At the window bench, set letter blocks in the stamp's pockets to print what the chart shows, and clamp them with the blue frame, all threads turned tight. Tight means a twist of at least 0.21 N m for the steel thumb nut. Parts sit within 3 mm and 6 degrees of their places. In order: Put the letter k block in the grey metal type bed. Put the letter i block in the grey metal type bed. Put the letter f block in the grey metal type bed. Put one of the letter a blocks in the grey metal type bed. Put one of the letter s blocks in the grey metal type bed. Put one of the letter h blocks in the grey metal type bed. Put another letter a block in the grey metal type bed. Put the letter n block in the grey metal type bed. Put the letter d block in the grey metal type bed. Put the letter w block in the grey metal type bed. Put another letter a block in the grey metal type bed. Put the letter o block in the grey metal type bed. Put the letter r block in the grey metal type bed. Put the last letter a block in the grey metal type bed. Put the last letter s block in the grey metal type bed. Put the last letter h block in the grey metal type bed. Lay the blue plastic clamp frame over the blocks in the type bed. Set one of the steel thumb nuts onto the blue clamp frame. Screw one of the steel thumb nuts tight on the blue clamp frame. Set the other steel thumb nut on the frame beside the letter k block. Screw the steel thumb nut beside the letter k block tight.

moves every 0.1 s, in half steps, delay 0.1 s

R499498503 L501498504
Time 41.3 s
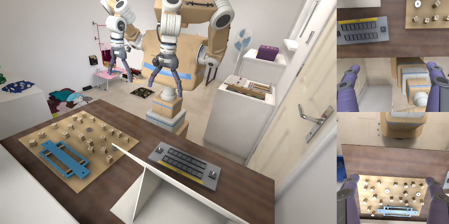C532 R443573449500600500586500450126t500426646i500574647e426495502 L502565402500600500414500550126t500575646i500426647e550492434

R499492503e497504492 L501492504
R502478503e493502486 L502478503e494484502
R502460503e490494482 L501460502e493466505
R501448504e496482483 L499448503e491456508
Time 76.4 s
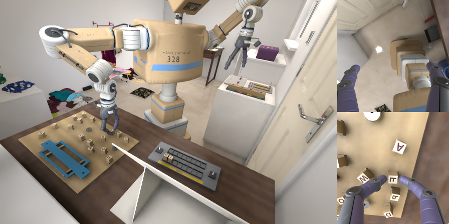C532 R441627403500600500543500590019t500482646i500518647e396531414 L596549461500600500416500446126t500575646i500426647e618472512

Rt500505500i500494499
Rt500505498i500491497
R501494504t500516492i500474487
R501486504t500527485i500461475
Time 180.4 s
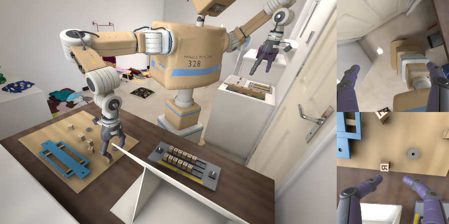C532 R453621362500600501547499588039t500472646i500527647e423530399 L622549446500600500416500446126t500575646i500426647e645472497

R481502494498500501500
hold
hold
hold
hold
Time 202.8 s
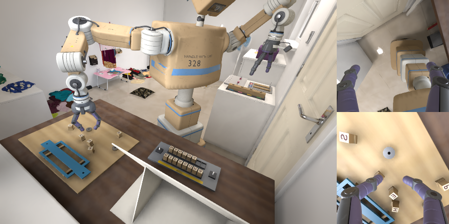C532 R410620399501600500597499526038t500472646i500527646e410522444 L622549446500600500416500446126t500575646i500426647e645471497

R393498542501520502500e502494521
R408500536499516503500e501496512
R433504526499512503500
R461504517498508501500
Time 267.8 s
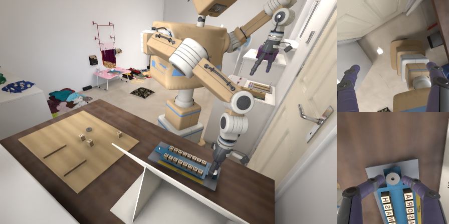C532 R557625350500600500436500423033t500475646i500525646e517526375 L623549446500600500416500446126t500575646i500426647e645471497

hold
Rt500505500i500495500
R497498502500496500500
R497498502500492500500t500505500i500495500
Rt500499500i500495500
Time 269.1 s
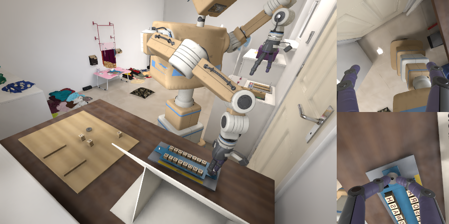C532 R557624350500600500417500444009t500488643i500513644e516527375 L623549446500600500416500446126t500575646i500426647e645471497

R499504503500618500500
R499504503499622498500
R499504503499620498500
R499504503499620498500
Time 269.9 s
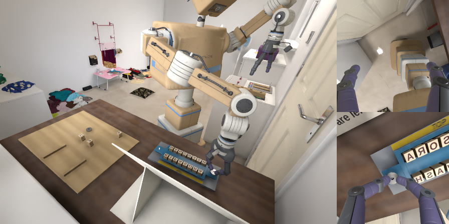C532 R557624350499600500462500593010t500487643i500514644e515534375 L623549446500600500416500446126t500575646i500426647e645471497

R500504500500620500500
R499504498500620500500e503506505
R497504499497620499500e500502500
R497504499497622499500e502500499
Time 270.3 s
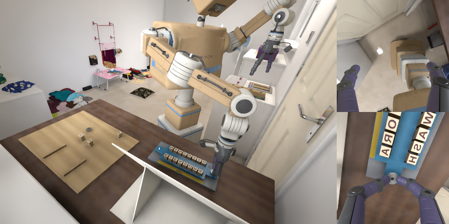C532 R557624350500600501544499590010t500487643i500514645e515534375 L623549446500600500416500446126t500575646i500426647e645472497

R497506499500622500500e505504504
R497504499500620500500e505504504
R497504499498618501500
R494506499498622501500e507506503
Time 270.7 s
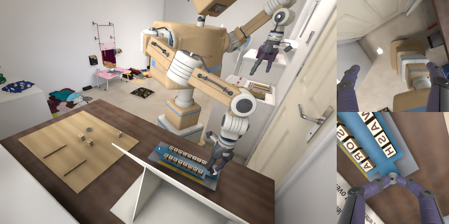C532 R558624350500600500596500526010t500487643i500514645e515534375 L623549446500600500416500446126t500575646i500426647e645472497

R494506499500620500500e504500502
R494506502500620500500
R494506502500620500500e501508502
R494506502500622500500
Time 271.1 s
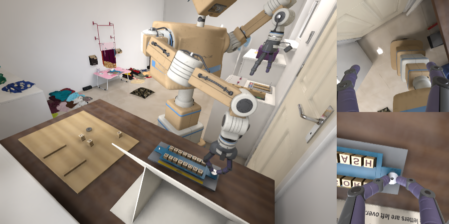C532 R558624350500600500584500446010t500487643i500514644e515534375 L623549446500600500416500446126t500575646i500426647e645472497

R494504502500612500500e506510501
R495504503500574500500
hold
R495504503500506500500
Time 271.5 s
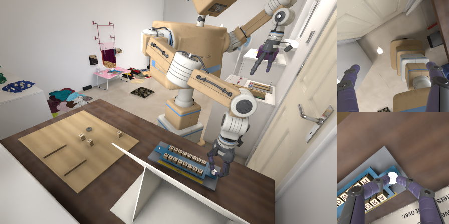C532 R558624350500600500537500407010t500487643i500514645e515535375 L623549446500600500416500446126t500575646i500426647e645471497

hold
R497498502500500500500
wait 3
R497500502
R495504503t500519490i500469482
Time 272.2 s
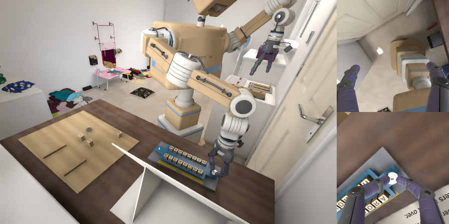C532 R558624350500600500534500406011t500487644i500514645e514535375 L623549446500600500416500446126t500575646i500426647e645471497

R495502503t500504498i500488495
R495500503501494502500t500491502i500507501
R495498503501476502500t500488503i500511502
R496496505500454500500t500486503i500513502e506486501
R496498505500424500500t500487503i500508502
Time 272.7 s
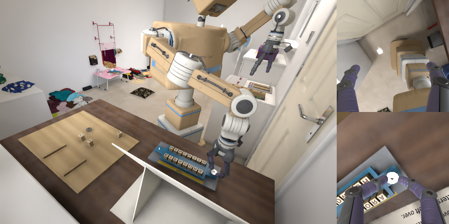C532 R557624350500600501544501410025t500479645i500520646e515534375 L623549446500600500416500446126t500575646i500426647e645471497

R497496502500398500500t500497500i500503500
R497496502500388500500t500502500
R497496502500386500500i500499500
R499496503500384500500
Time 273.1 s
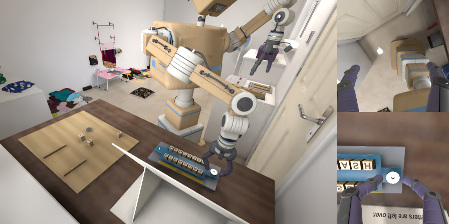C532 R557624350500600500592501461035t500473646i500525646e515531375 L623549446500600500416500446126t500575646i500426647e645471497

R499498503500384500500
R497496502500384500500
R497496502502384499500e504498502
R497496502502384499500
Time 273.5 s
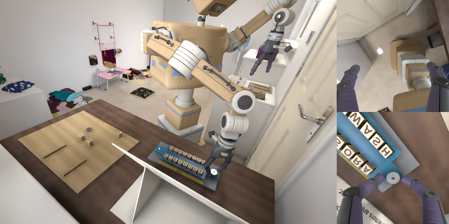C532 R557624350500600500586500550033t500475646i500524647e516527375 L623549446500600500416500446126t500575646i500426647e645471497

R497500502500384500500e505502504
R499496503499384498500e503506501
R498498504500386500500
R497498502500382500500e502508503
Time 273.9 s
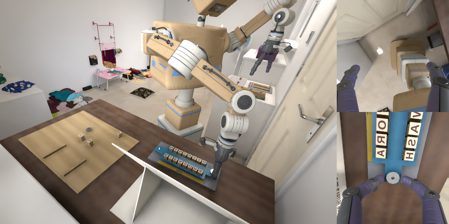C532 R558624350500600500531500595033t500475646i500524647e516527375 L623549446500600500416500446126t500575646i500426647e645471497

R498496501500384500500
R497498502500386500500e504506502
R499496503499384498500
R498498504500386500500e505504504
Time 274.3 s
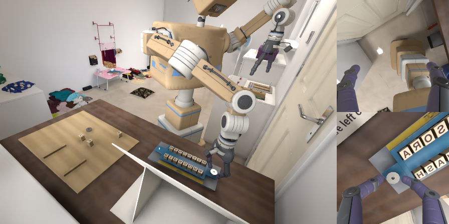C532 R557624350500600500442500582033t500475646i500524647e516526375 L623549446500600500416500446126t500575646i500426647e645472497

R498496501500384500500e506504505
R498498501500384500500e503508505
R498498501500384500500e504508502
R497498502500386500500
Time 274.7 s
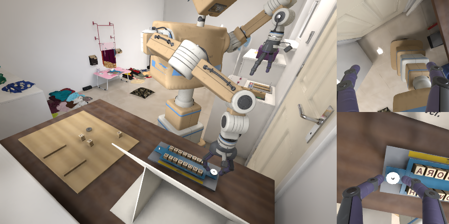C532 R557624350500600500401500513033t500475646i500524647e516527375 L623549446500600500416500446126t500575646i500426647e645472497

R497496502500384500500e504504502
R498496504500384500500
R497502502502390499500e503506505
R498502501502422499500
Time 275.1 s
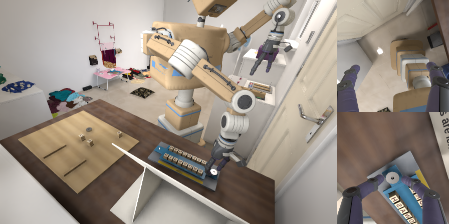C532 R557624350499600500422500437033t500475646i500524647e516526375 L623549446500600500416500446126t500575646i500426647e645472497

R498502501499458498500
R498502504
R497500502500496500500
hold
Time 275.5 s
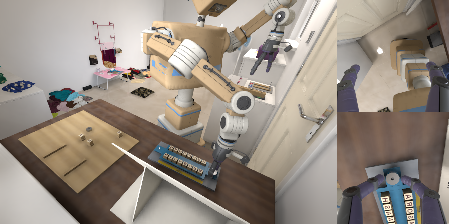C532 R557625350500600500436500423033t500475646i500524647e516526375 L623549446500600500416500446126t500575646i500426647e645472497

hold
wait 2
R498496504500494500500t500506500i500495500
R498496504500488500500
Rt500506500i500495500
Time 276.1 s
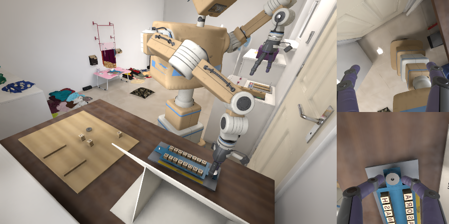C532 R557625350500600500438500421028t500478647i500522647e516526375 L623549446500600500416500446126t500575646i500426647e645471497

Rt500501500i500494500
Rt500507497i500490497
Rt500519492i500474488
R498498501t500530484i500460476
R498498501500506500500t500532483i500458473
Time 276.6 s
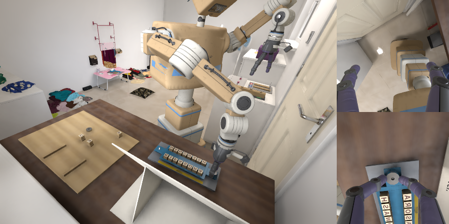C532 R557625350500600500440500420020t500481646i500518646e517526375 L623549446500600500416500446126t500575646i500426647e645471497

R498498501500524500500i500458473
R498504504500546500500t500523487i500464477
R498504504500578500500t500524487
R498504504500604500500i500463476
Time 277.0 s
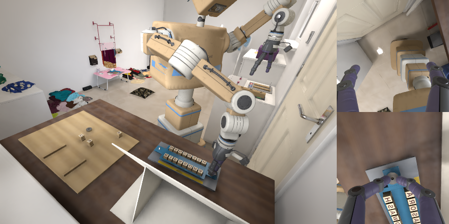C532 R557624350500600500423500436009t500488643i500514644e516527375 L623549446500600500416500446126t500575646i500426647e645472497

R498504504500616500500
R499504503500618500500
R499504503500622500500
R499504503500622500500
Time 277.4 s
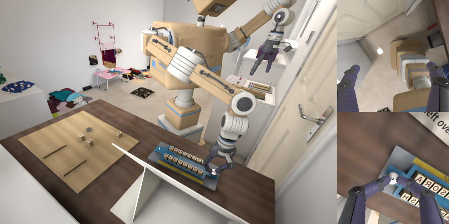C532 R557624350500600500401500512010t500488643i500514645e515531375 L623549446500600500416500446126t500575646i500426647e645472497

R499504503499618498500
R499504503499622498500e503512501
R498504501500620500500e506502505
R498504501500622500500e509500503
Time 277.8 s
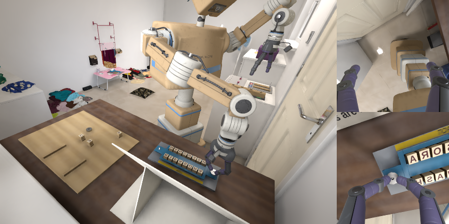C532 R557624350500600500453500588010t500488643i500514645e515534375 L623549446500600500416500446126t500575646i500426647e645471497

R498504501500620500500
R498504501499622498500e504508499
R498504501499620498500e504502499
R498504501500618500500
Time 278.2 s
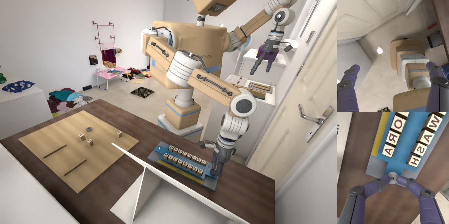C532 R557624350500600500525500597010t500488644i500514645e515534375 L623549446500600500416500446126t500575646i500426647e645471497

R497504499500620500500e504506502
R497504499500622500500
R497504499498620501500e505504504
R497504499500618500500e507500503
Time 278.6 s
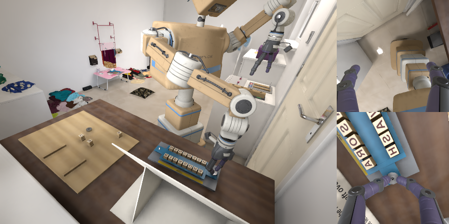C532 R558624350500600500593500536010t500487644i500514645e515535375 L623549446500600500416500446126t500575646i500426647e645472497

R497504499500622500500
R496504501500618500500e504506502
R496504501498602501500e507500503
R496504501498582501500
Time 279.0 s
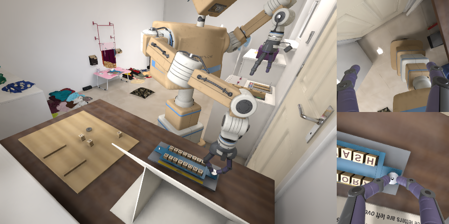C532 R558624350500600500594500466010t500487644i500514645e515535375 L623549446500600500416500446126t500575646i500426647e645471497

R496504501500568500500e501504504
R494504502500558500500
R494504502500550500500
R495504503500544500500e499504503
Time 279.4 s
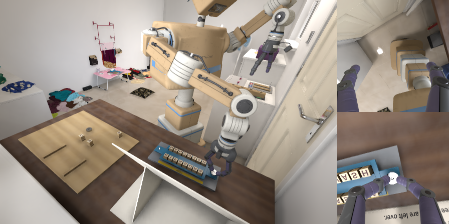C532 R558624350500600500566500425011t500487644i500514645e515534375 L623549446500600500416500446126t500575646i500426647e645472497

R495504503500538500500
R495504503500532500500
R495504503500528500500
R495504503500526500500
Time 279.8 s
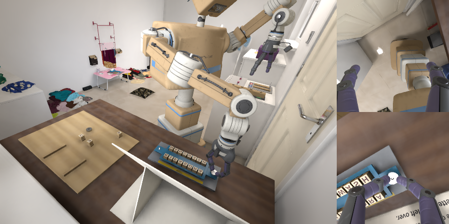C532 R558624350500600500549500413011t500487644i500514645e515534375 L623549446500600500416500446126t500575646i500426647e645472497

R495504503500524500500
R495504503500522500500
R495504503500520500500
R495504503500518500500
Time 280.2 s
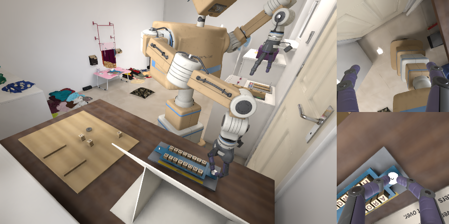C532 R558624350500600500534500406011t500487644i500514645e515535375 L623549446500600500416500446126t500575646i500426647e645472497

R497504502500516500500
R497504502500512500500
R495504503500508500500
hold
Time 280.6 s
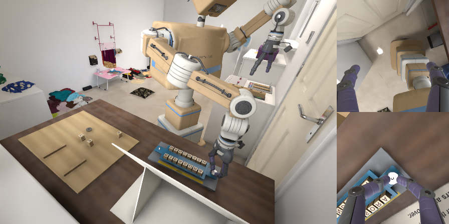C532 R558624350500600500528500404011t500487644i500514645e515536375 L623549446500600500416500446126t500575646i500426647e645472497

hold
R497498502500500500500
hold
hold
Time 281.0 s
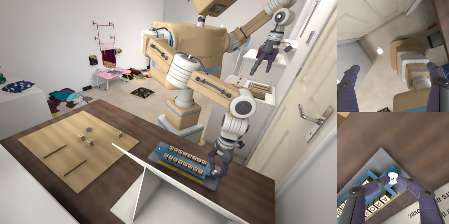C532 R558624350500600500528500404011t500487644i500514645e515536375 L623549446500600500416500446126t500575646i500426647e645472497

hold
R497500502t500525486
R497504502500504500500t500519490i500469482
Rt500503498i500489495
Rt500488502i500509501
Rt500485502i500514502
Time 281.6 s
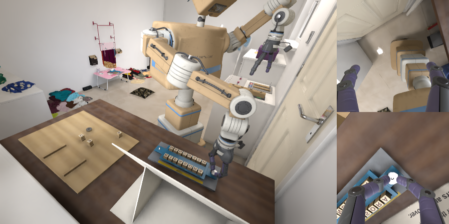C532 R558624350500600500527500404011t500486644i500514645e515536375 L623549446500600500416500446126t500575646i500426647e645472497

R496500505t500483503i500516503
R496494508t500483503i500509501
R490484507498496501500t500492501i500502500
R475474510498486501500t500501500e468472485
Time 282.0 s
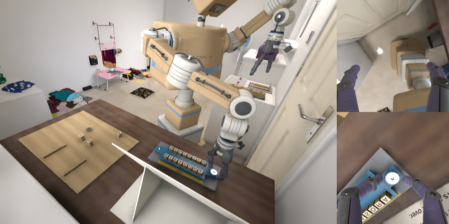C532 R557624350500600500526500404043t500469646i500528647e514535374 L623549446500600500416500446126t500575646i500426647e645472497

R453472520500472500500t500504500e443462473
R422482531502452499500e413466468
R396490539502436499500e392472469
R379498546503426501500e383484478
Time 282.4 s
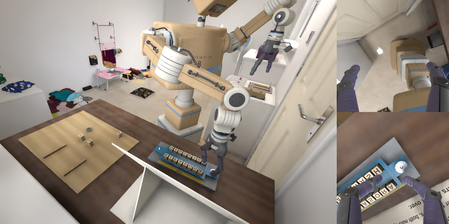C532 R549620353500600499544499410039t500472646i500528647e502529370 L623549446500600500416500446126t500575646i500426647e645471497

R374498549501420502500e380490490
R374498549501418502500e380492502
R374496549503416501500e380492512
R375498547503418501500e385492520
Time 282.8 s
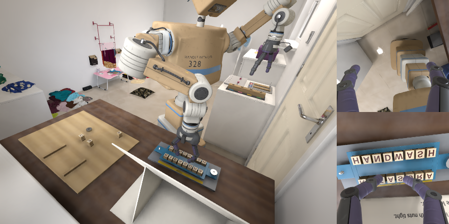C532 R524620363500600499585499447039t500472646i500528647e476526367 L622549446500600500416500446126t500575646i500426647e645471497

R373500548501418502500
R372498551501418502500
R375498551501418502500
R374496549501418502500
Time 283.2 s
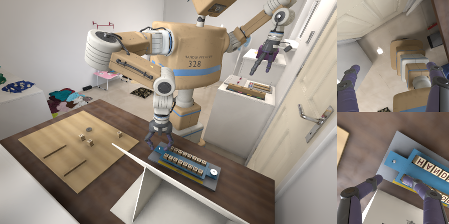C532 R494620374501600500599499511039t500472646i500528647e443526379 L622549446500600500416500446126t500575646i500426647e645472497

R376496548501418502500
R376498548501418502500
R375500551500416500500
R375500551498416501500e416498639
